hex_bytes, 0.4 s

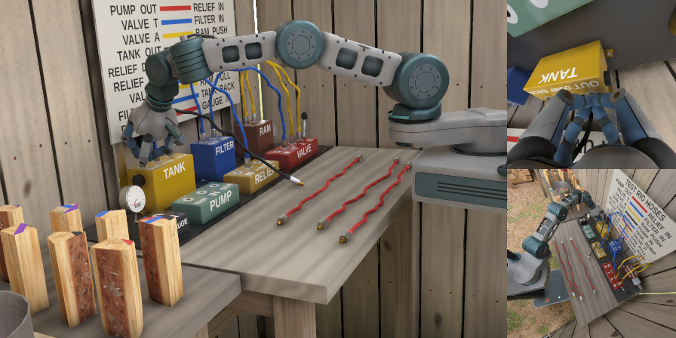R -279 303 1334, -36 81 46, -93 -37 -7, 3, tips 0 -7 154, 11 0 156, 0 15 155, -14 0 155. Base. Camera 445, -2 26 97, 100 7 0

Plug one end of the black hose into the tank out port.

800800800800800800C6580079082288380083280088E83A74C80083D800800800
